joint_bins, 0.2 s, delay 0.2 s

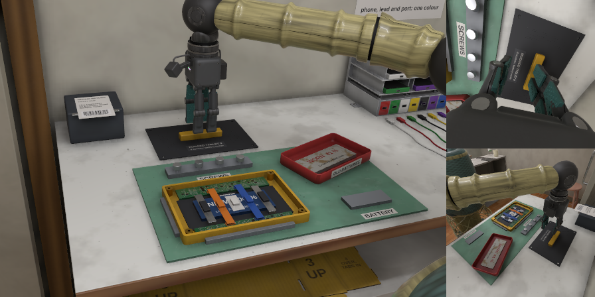R joints 106 19 81 71 -73 -91 -40, 883 -5 68, -1 1 -100, 100 1 -1, 45. Torso joints 394. Camera -31 285 513, 82 -31 -47, -33 -94 5

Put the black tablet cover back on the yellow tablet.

126 127 126 125 128 130 125 103 128
